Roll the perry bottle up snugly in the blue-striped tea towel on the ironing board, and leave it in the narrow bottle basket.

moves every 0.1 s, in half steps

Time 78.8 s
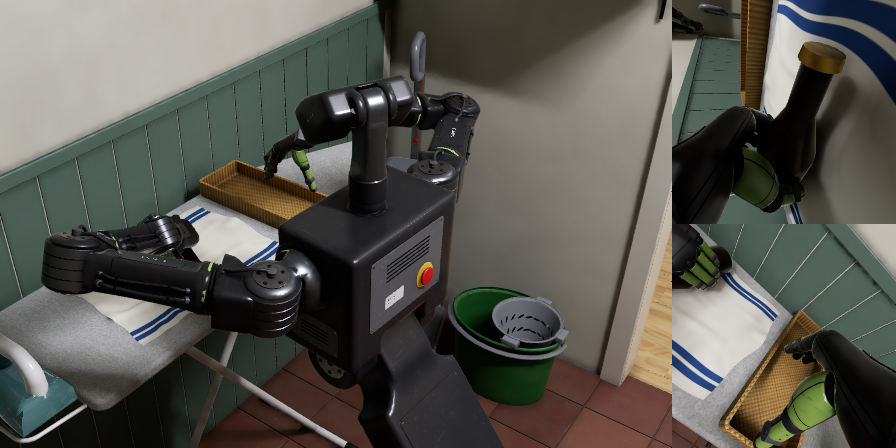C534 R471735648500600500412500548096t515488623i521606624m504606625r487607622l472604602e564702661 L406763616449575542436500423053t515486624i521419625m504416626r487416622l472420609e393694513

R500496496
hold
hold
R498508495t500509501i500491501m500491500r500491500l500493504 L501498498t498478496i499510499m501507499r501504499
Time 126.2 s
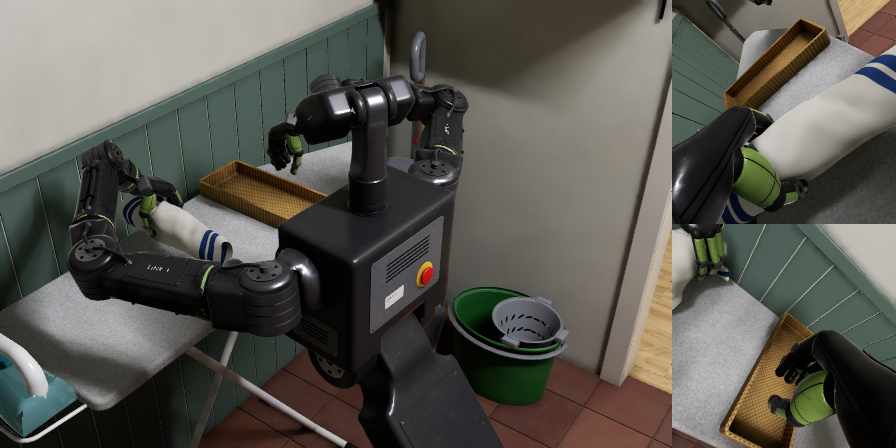C534 R469725646500600500419500558022t515528625i521566625m504565625r487566622l473568609e557698662 L404743619498600497433496426056t521484624i519412626m503416626r487415622l472413610e397709530

L484436496479498519500
L478438495483498516500
L485460494489498508500i501518499
hold
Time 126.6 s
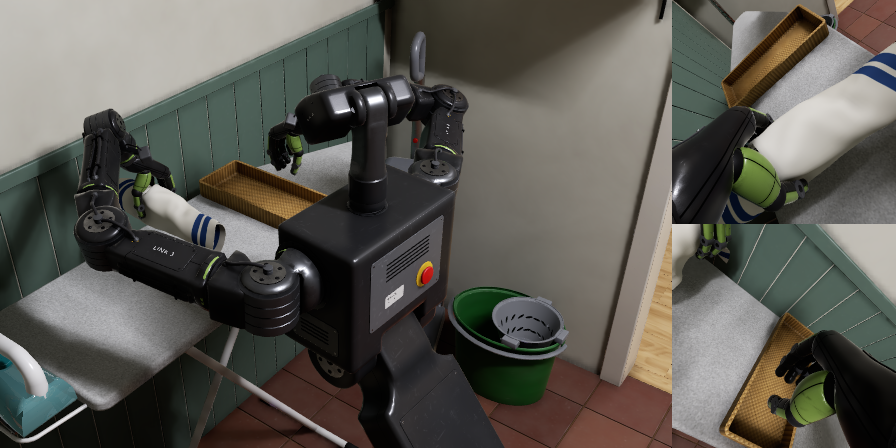C534 R469725646500600500419500558022t515528625i521566625m504565625r487566622l473568609e557698662 L400734618489598486435482426055t521484624i519412626m503416626r487415622l472413610e399698537

L499494497
hold
hold
hold
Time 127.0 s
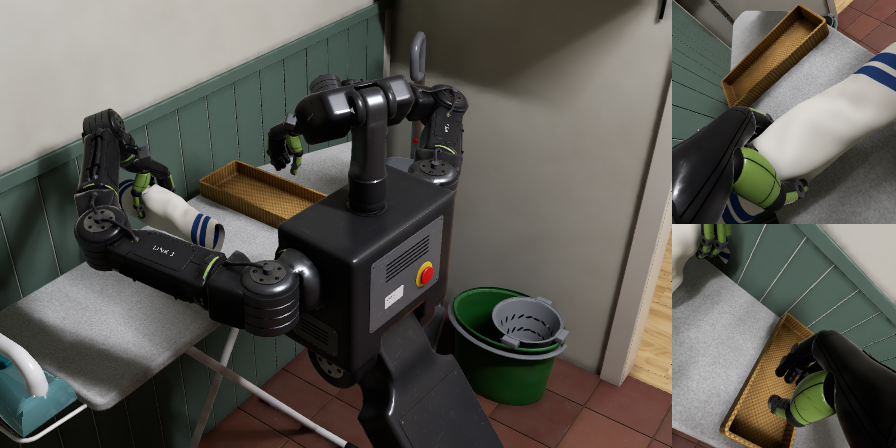C534 R469725646500600500419500558022t515528625i521566625m504565625r487566622l473568609e557698662 L400734618489598486435482426055t521484624i519412626m503416626r487415622l472413610e400698537

hold
L500496496
hold
L500496496
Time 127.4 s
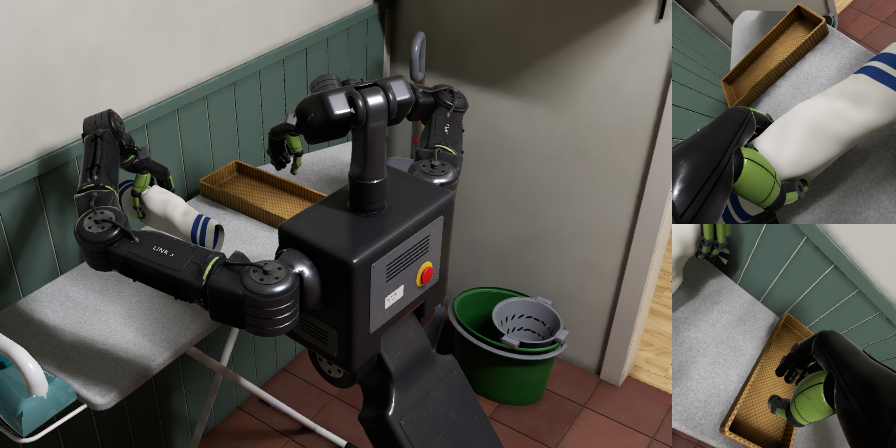C534 R469725646500600500419500558022t515528625i521566625m504565625r487566622l473568609e557698662 L399734618489598486435482426055t521484624i519412626m503416626r487415622l472413610e399698537

hold
Lt499456484
hold
hold
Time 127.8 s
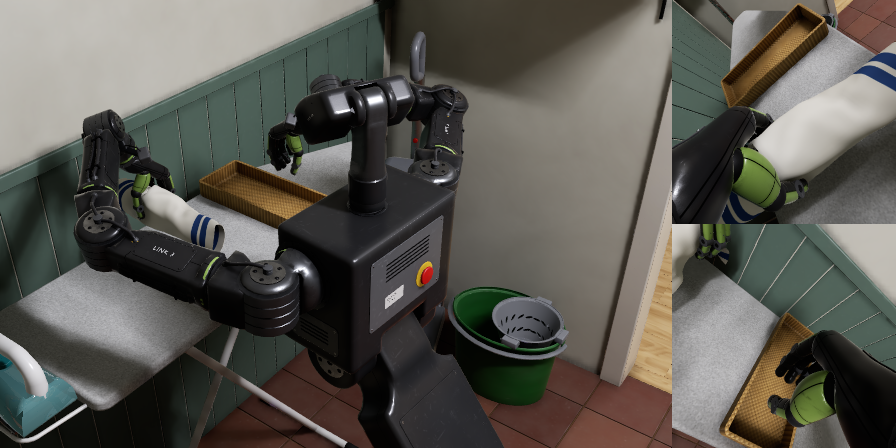C534 R469725646500600500419500558022t515528625i521566625m504565625r487566622l473568609e557698662 L399735618489598486435482426055t521484624i519412626m503416626r487415622l472413610e399699537

hold
B500499500
B500497500
B500495500
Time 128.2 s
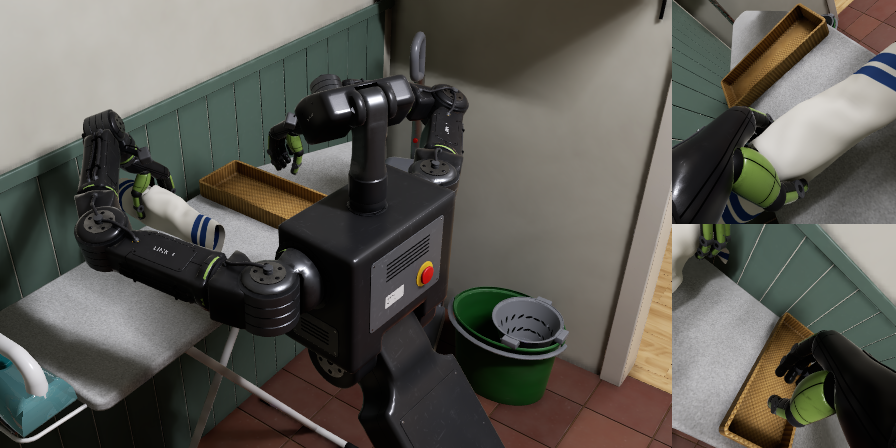C534 R469725647500600500419500558022t515528625i521566625m504565625r487566622l473568609e558698663 L400735618489598487435483426055t521484624i519412626m503416626r487415622l472413610e400699537

B500494500
B500493500
B501492500
L502494496 B501492500
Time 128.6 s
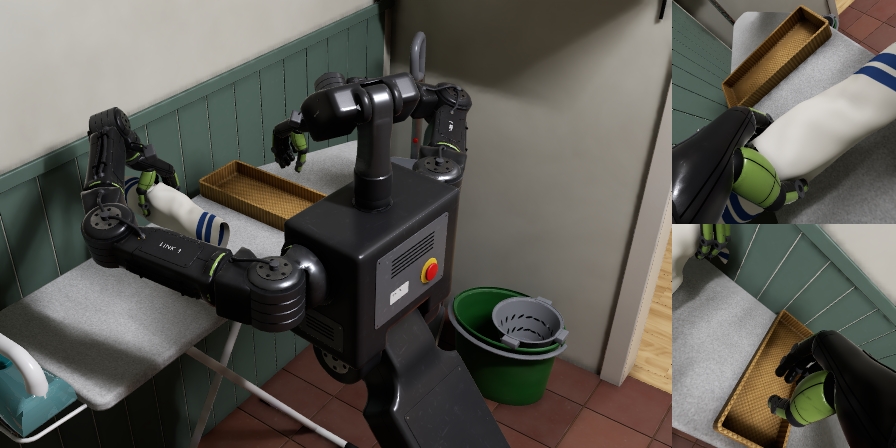C534 R472725649500600500419500558022t515528625i521566625m504565625r487566622l473568609e559698665 L402734621489598486435482426055t521484624i519412626m503416626r487415622l472413610e402699540

B500491500
B500490500
B501490500
B501490500
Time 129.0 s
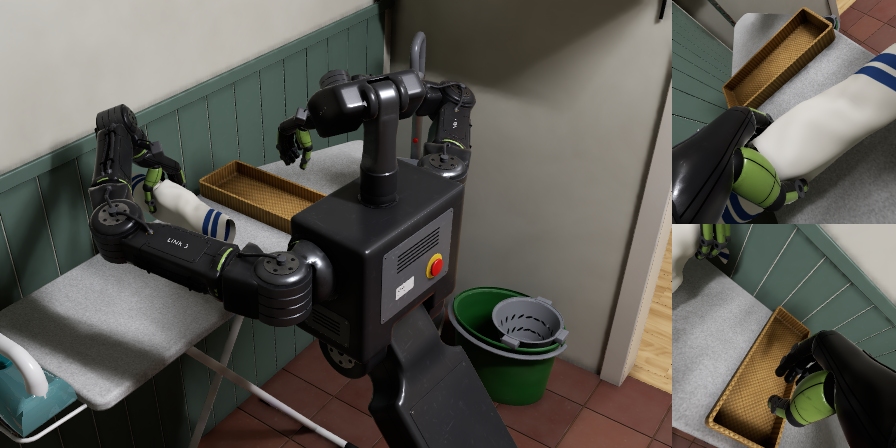C534 R474725653500600500419500558022t515528625i521566625m504565625r487566622l473568609e562698668 L405734624489598486435482426055t521484624i519412626m503416626r487415622l472413610e404699543

B500490500
B500490500
B500491500
B500491500
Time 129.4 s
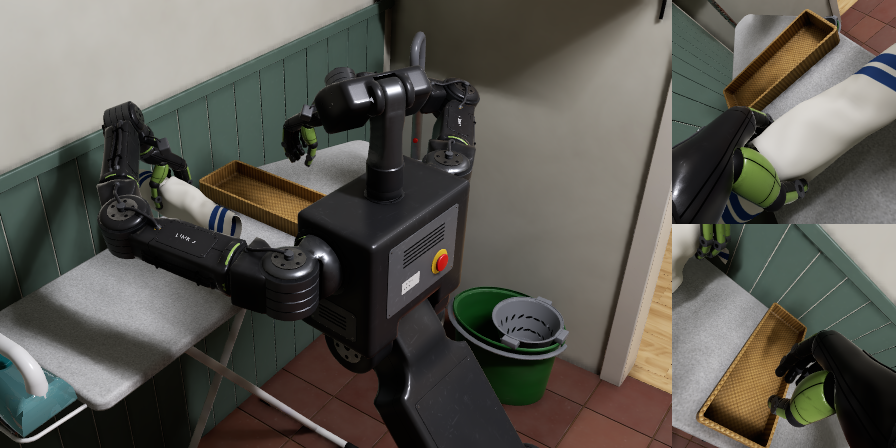C534 R477725656500600500419500558022t515528625i521566625m504565625r487566622l473568609e565698672 L407735628489598486435482426055t521484624i519412626m503416626r487415622l472413610e407699546

B500492500
B501493500
B501494500
B500496500
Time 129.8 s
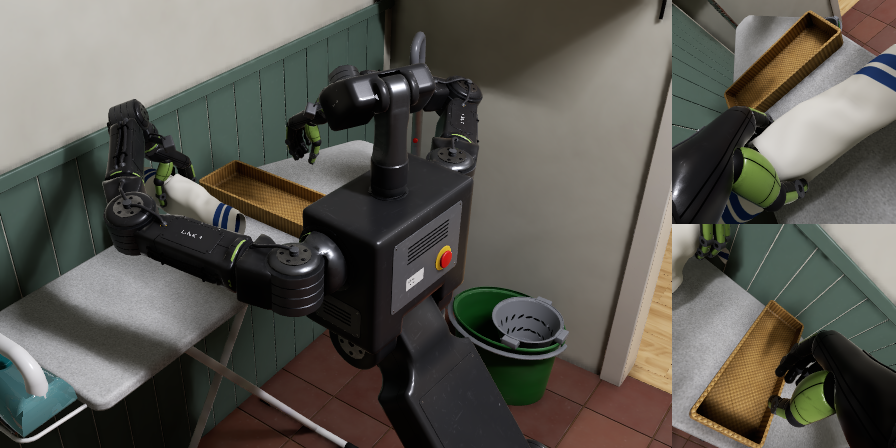C534 R479725658500600500419500558022t515528625i521566625m504565625r487566622l473568609e567698674 L409735630489598486435482426055t521484624i519412626m503416626r487415622l472413610e409699549

B500497500
hold
hold
Lm501521496 B500499500
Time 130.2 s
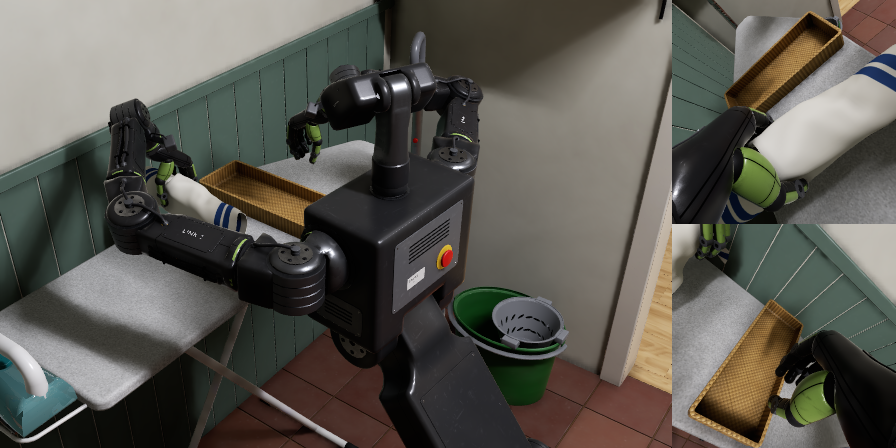C534 R479725659500600500419500558022t515528625i521566625m504565625r487566622l473568609e567698675 L410735630489598486435482426055t521484624i519412626m503416626r487415622l472412610e409699549

B500497501
B500496501
B500495500
B500494499
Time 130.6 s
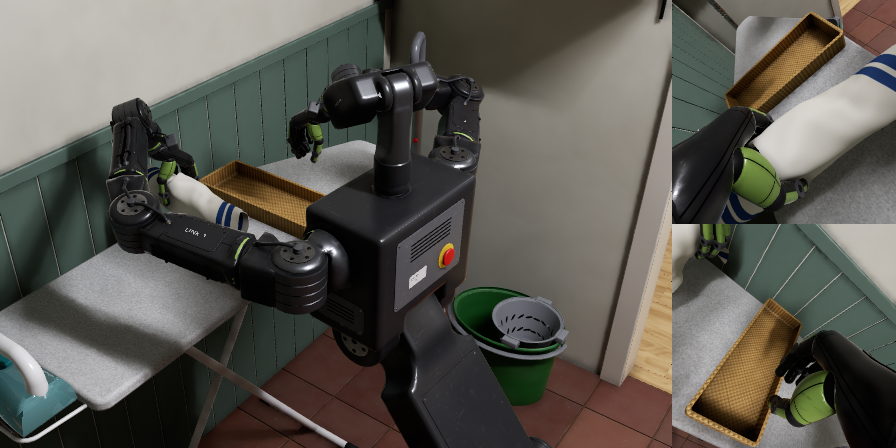C534 R480725660500600500419500558022t515528625i521566625m504565625r487566622l473568609e568698676 L411735632489598486435482426055t521484624i519412626m503416626r487415622l472412610e410699550

B500493500
B500492500
B501491500
B501490500
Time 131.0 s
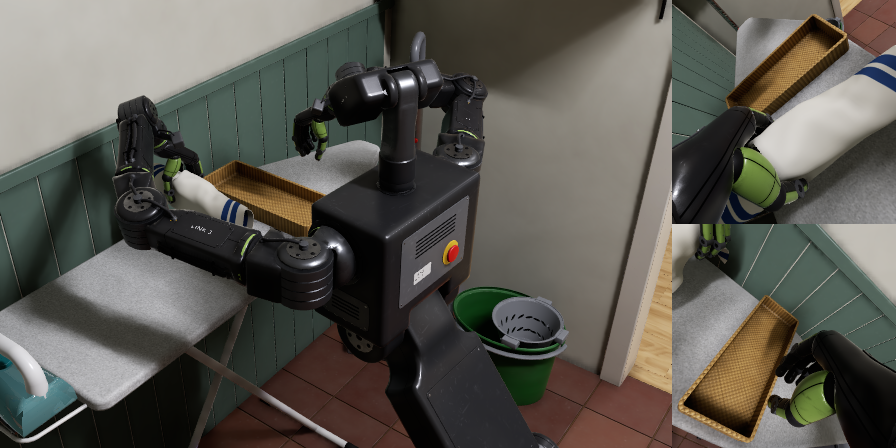C534 R482725663500600500419500558022t515528625i521566625m504565625r487566622l473568609e570698679 L413735635489598486435482426055t521483624i519412626m503416626r487415622l472412610e413699553

B500490500
B500490500
B501490500
B501490500
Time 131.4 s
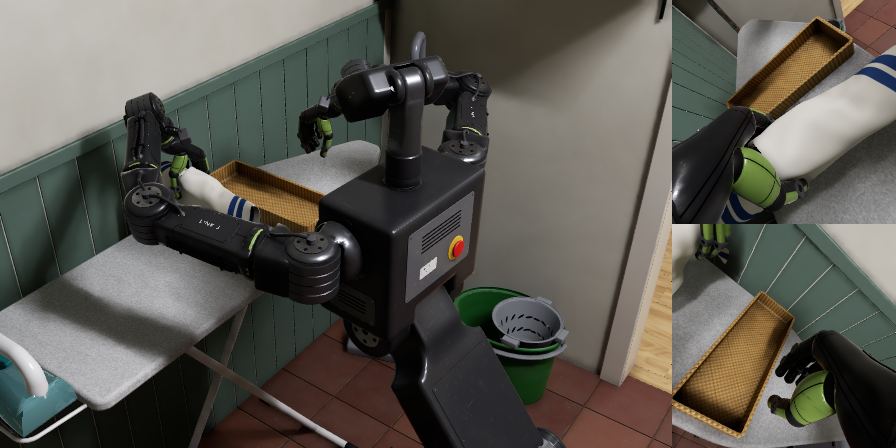C534 R485725666500600500419500558022t515528625i521566625m504565625r487566622l473568609e573698682 L416734638489598486435482426055t521483624i519412626m503416626r487415622l472412610e415699557

B500490500
B500490500
B500491500
B500492500
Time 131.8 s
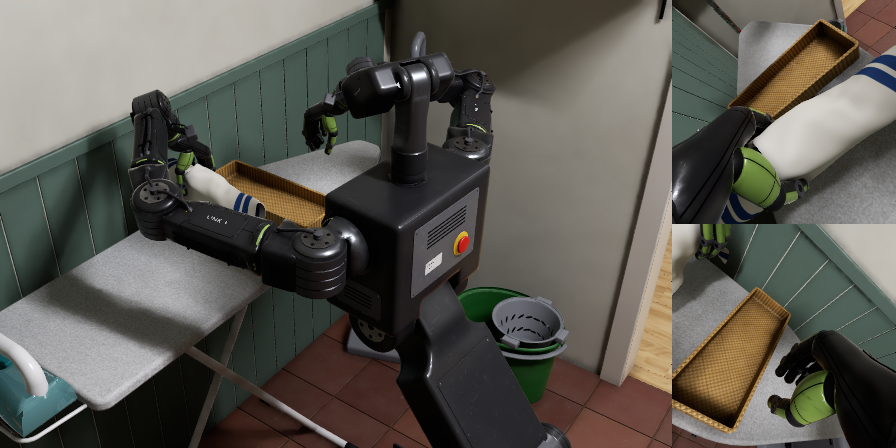C534 R488725670500600500419500558022t515528625i521566625m504565625r487566622l473568609e576698685 L419735642489598486435482426055t521483624i519412626m503416626r487415622l472412610e418699560

B500493500
B501494501
B501495501
B500496500
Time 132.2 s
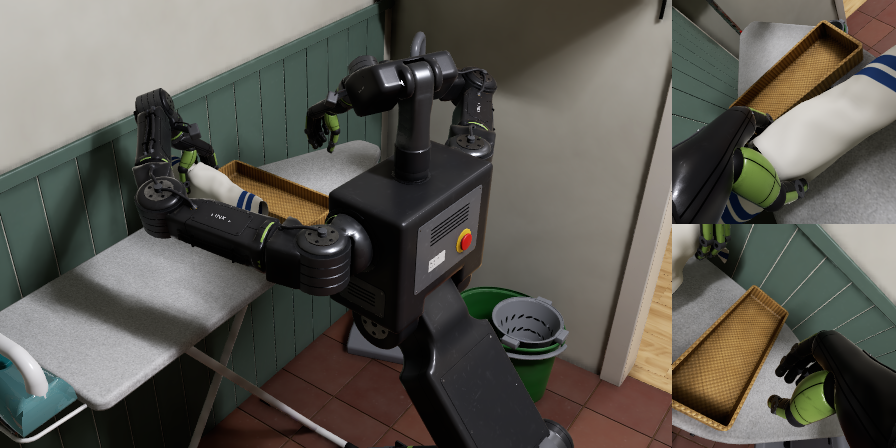C534 R489725672500600500419500558022t515528625i521566625m504565625r487566622l473568609e577698688 L420735643489598486435482426055t521483624i519412626m503416626r487415622l472412610e420699562

hold
hold
B500499500
B500498500
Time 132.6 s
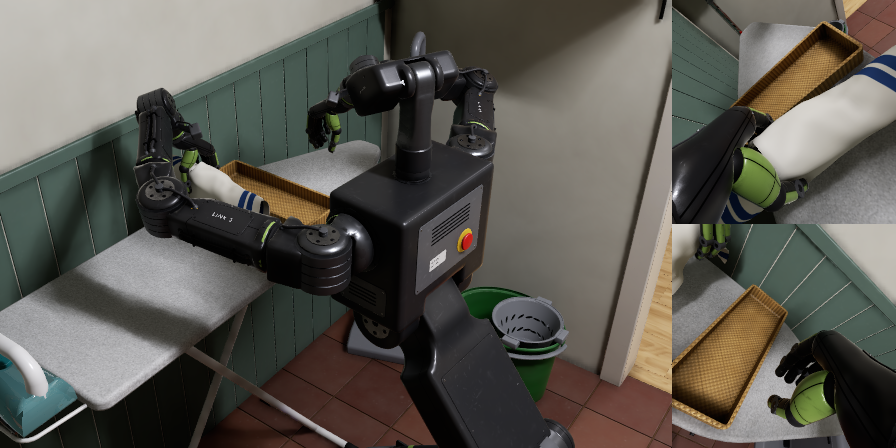C534 R490725672500600500419500558022t515528625i521566625m504565625r487566622l473568609e578698688 L420735643489598487435483426055t521483624i519412626m503416626r487415622l472412610e420699562

B500497500
B500495500
B500494500
B501493500
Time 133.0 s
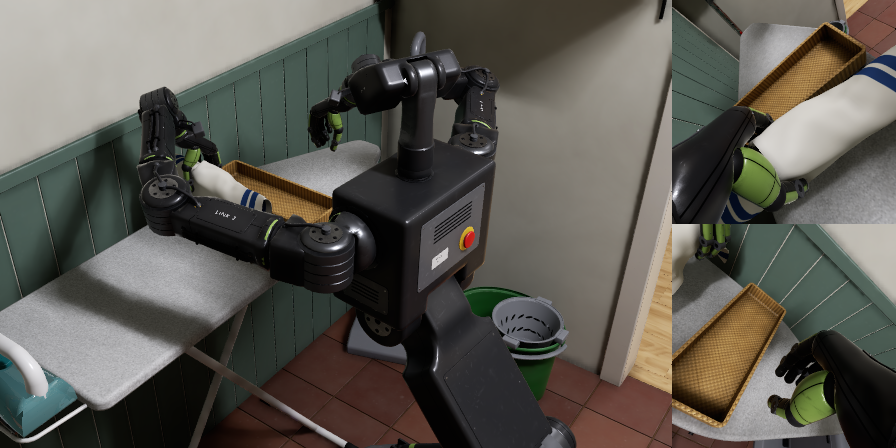C534 R491725674500600500419500558022t515528625i521566625m504565625r487566622l473568609e579698690 L422735645489598486435482426055t521483624i519412626m503416626r487415622l472412610e422699564

B501492500
B500491500
B500491500
B500490500
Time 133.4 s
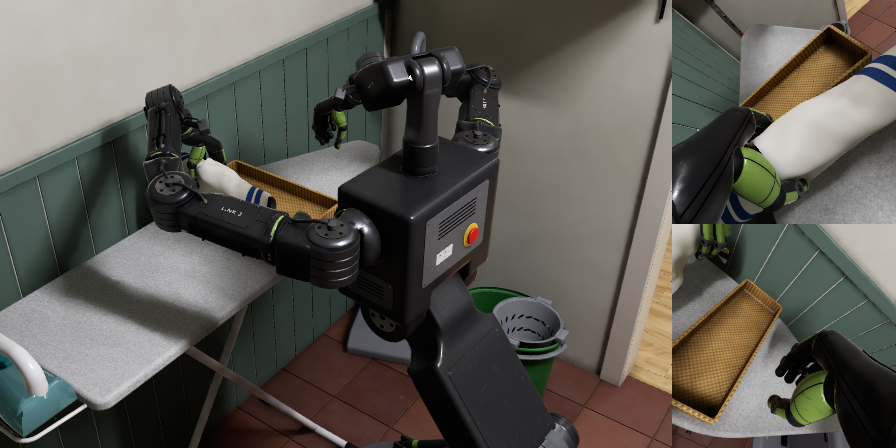C534 R494725677500600500419500558022t515528625i521566625m504565625r487566622l473568609e582698693 L424735648489598486435482426055t521483624i519412626m503416626r487415622l472412610e424699567

B501490500
B501490500
B500490500
B500490500
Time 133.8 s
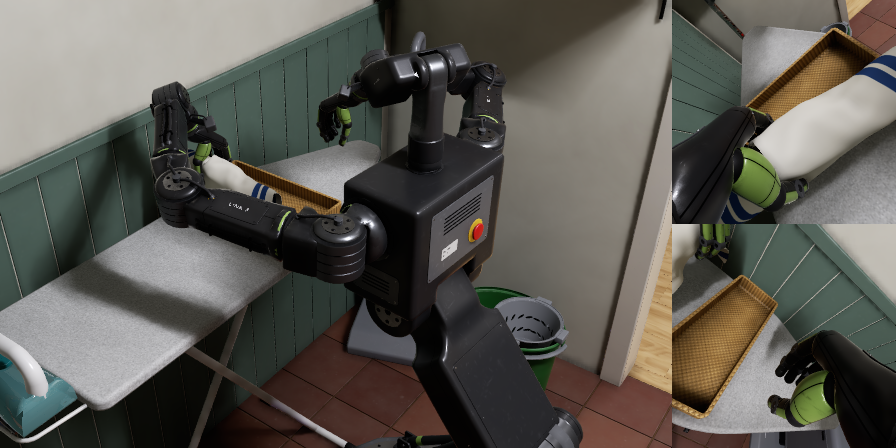C534 R496725680500600500419500558022t515528625i521566625m504565625r487566622l473568609e584698696 L426735652489598486435482426055t521483624i519412626m503416626r487415622l472412610e427699570

B500490500
B500491500
B501492500
B501494500
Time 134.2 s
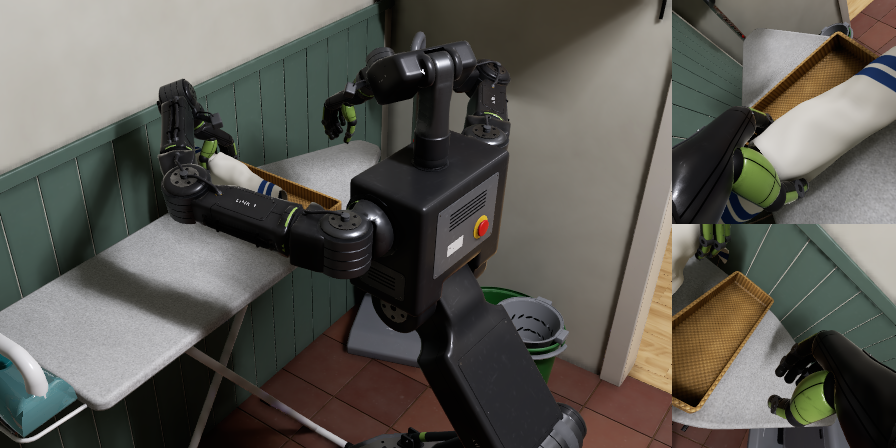C534 R499725683500600500419500558022t515528625i521566625m504565625r487566622l473568609e587698699 L430734655489598486435482426055t521483624i519412626m503416626r487415622l472412610e429699573

B500495500
B500496500
B500497500
B500498500
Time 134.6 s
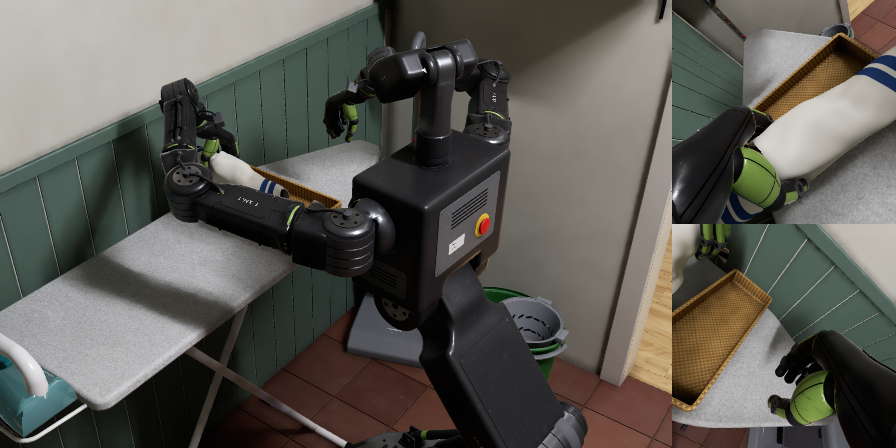C534 R500725684500600500419500558022t515528625i521566625m504565625r487566622l473568609e588698701 L430735656489598486435482426055t521483624i519412626m503416626r487415622l472412610e430699575

hold
B500498500
B500496500
B500494501
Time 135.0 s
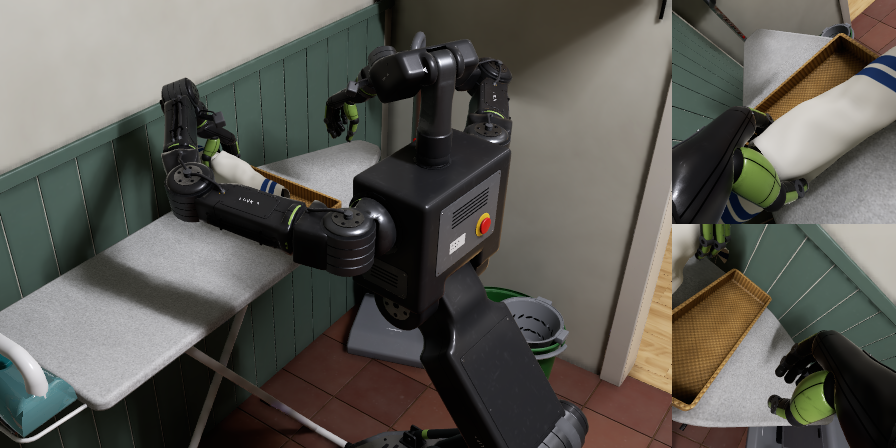C534 R500725685500600500419500558022t515528625i521566625m504565625r487566622l473568609e589698701 L431735657489598486435483426055t521483624i519412626m503416626r487415622l472412610e431699576

B500492500
B501491500
Lr501506499 B501491500
B500491500
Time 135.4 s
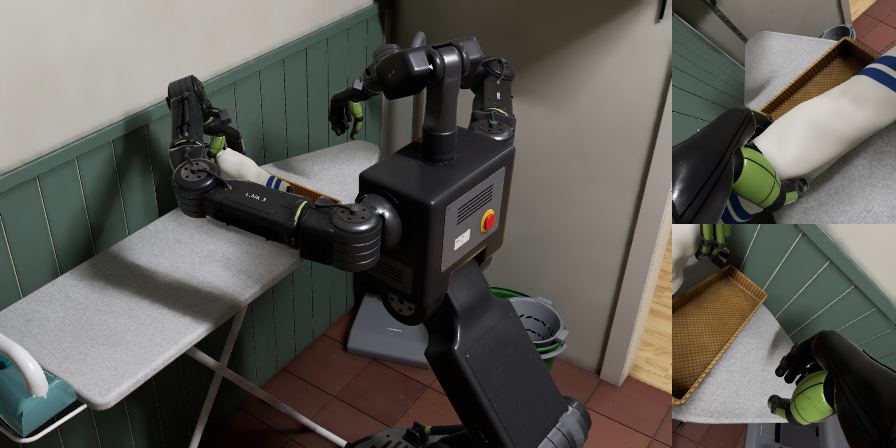C534 R503725689500600500419500558022t515528625i521566625m504565625r487566622l473568609e591698704 L434735660489598486435482426055t521483624i519412626m503416626r487415622l472412610e433699578

B500491500
Lt499456484 B500492500
B500493500
B500495500
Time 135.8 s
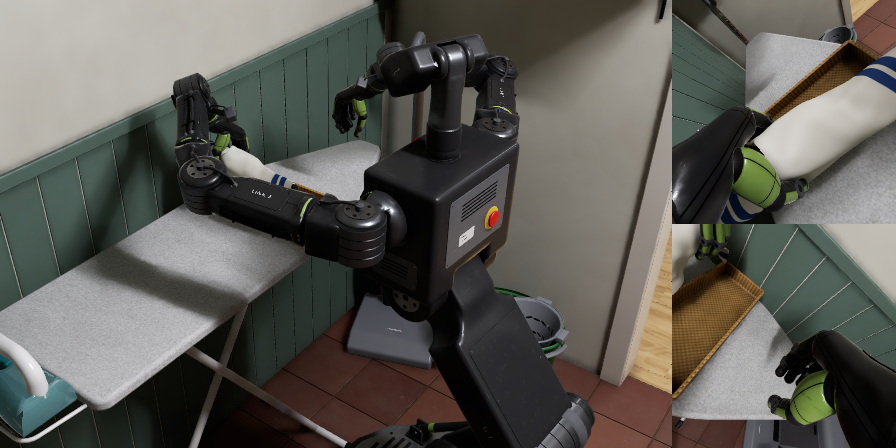C534 R505725691500600500419500558022t515528625i521566625m504565625r487566622l473568609e593698707 L436735663489598486435482426055t521483624i519412626m503416626r487415622l472412610e436699581

hold
hold
hold
hold
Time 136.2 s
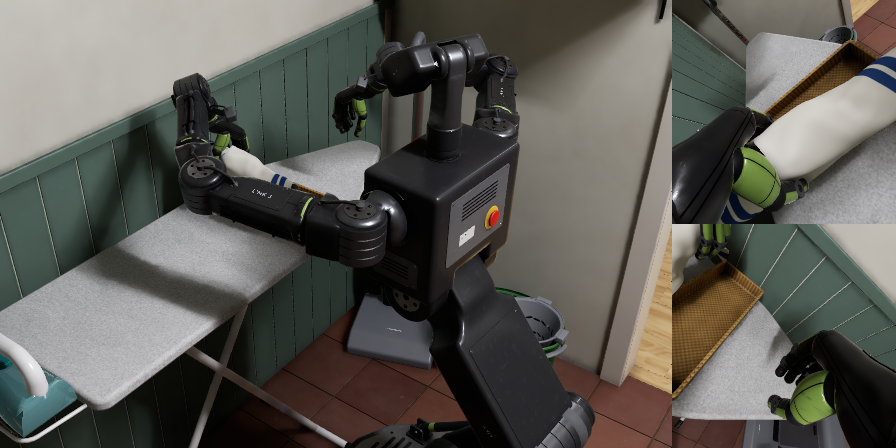C534 R505725691500600500419500558022t515528625i521566625m504565625r487566622l473568609e593698708 L436735663489598486435483426055t521483624i519412626m503416626r487416622l472412610e436699581

hold
hold
hold
hold
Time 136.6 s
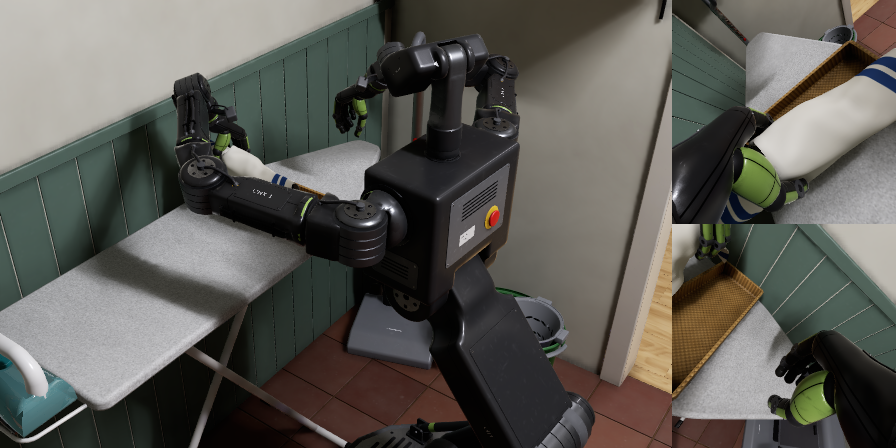C534 R505725691500600500419500558022t515528625i521566625m504565625r487566622l473568609e594698707 L436735663489598486435482426055t521483624i519412626m503416626r487416622l472412610e436699581

hold
hold
hold
hold
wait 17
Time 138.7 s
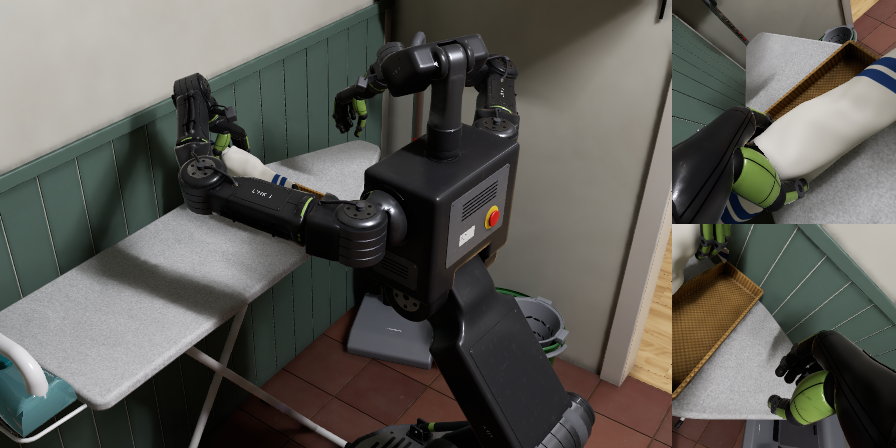C534 R505725691500600500419500558022t515528625i521566625m504565625r487566622l473568609e594698707 L436735663489598486435482426055t521483624i519412626m503416626r487416621l472412610e436699581

L510514512
L517532527
L523540534
L523536534502500501500
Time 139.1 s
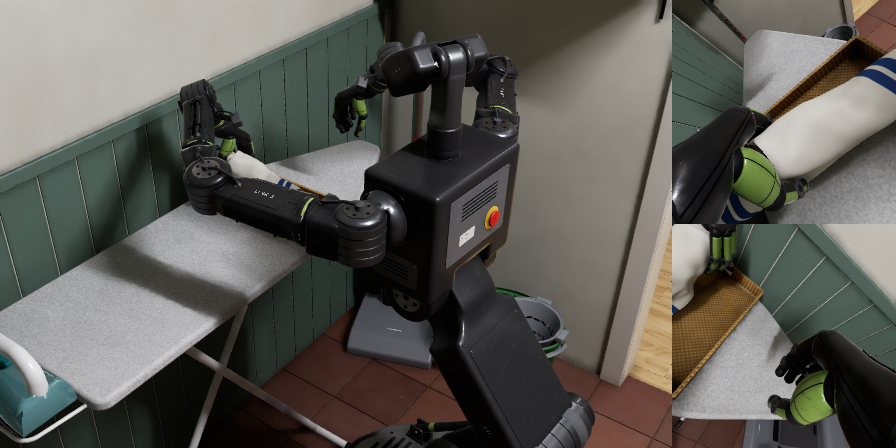C534 R505725691500600500419500558022t515528625i521566625m504565625r487566622l473568609e594698707 L439741668489598486435482426055t521483624i519412626m503416626r487416621l472412610e438702586

L524536533
L526532529
L526532529
L526532529
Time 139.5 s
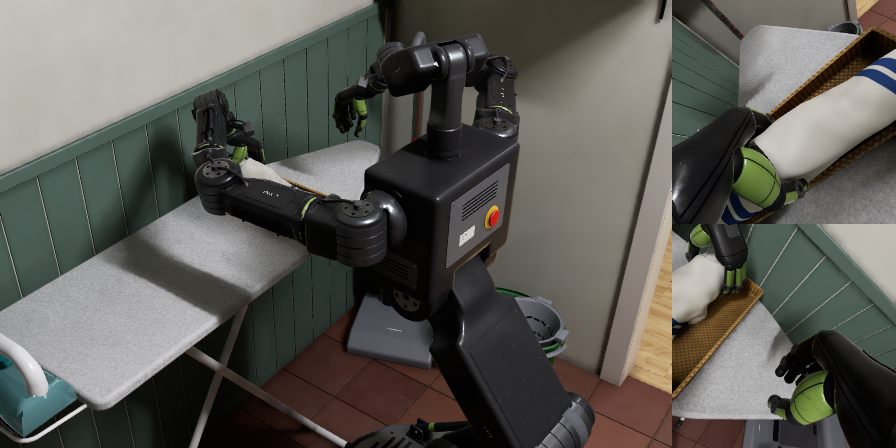C534 R505725691500600500419500558022t515528625i521566625m504565625r487566622l473568609e594698707 L444750676489598487435483426055t521483624i519412626m503416626r487416621l472412610e442706592

L523530525
L518528518
L511522510
L505518503
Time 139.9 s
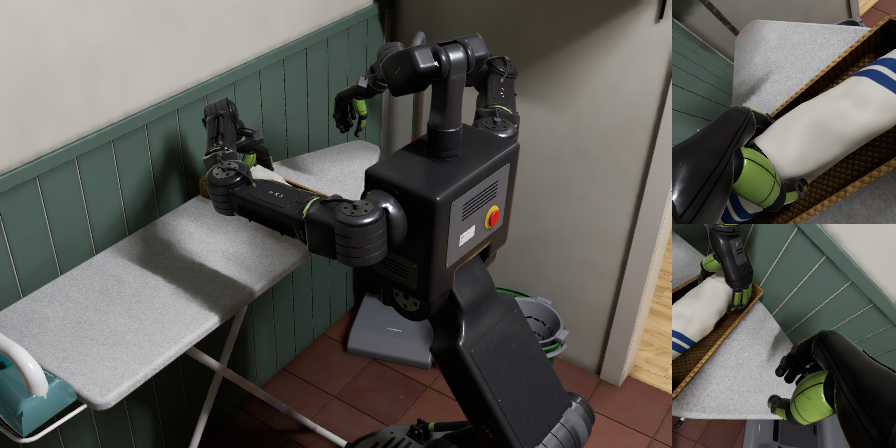C534 R505725691500600500419500558022t515528625i521566625m504565625r487566622l473568609e593698707 L448757681489598487435483426055t521483624i519412626m503416626r487416621l472412610e446710597

L504518497
L502516496
L501506498
hold
